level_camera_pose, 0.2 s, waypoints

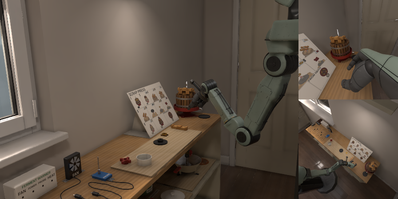R 254 470 1824, -55 76 34, 53 0 85, 23, tips 19 27 148, 20 86 149, 8 52 89, -13 48 80. Camera 1408, -1 22 98, 100 4 0
R563618706445576534553500585023t500500500i500500500m500500500r500500500

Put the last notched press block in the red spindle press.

R561625696445578529550502587023r500500499
